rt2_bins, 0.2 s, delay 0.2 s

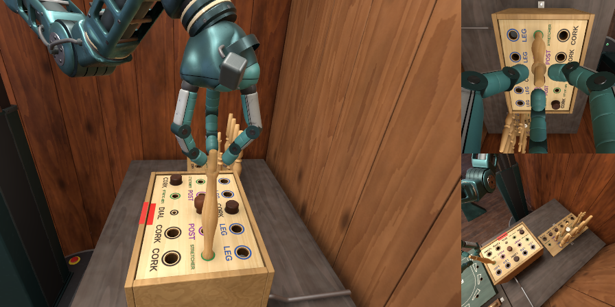R 518 -421 411, 0 0 -100, -88 47 0, 26, tips 0 -21 152, 19 11 152, -19 11 152. Base. Camera 486 -723 557, 16 88 -44, 99 -14 8

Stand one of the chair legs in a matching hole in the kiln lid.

0 131 148 134 128 128 137 194 128 128 128 128 128 128 128 128 128 128 128 128
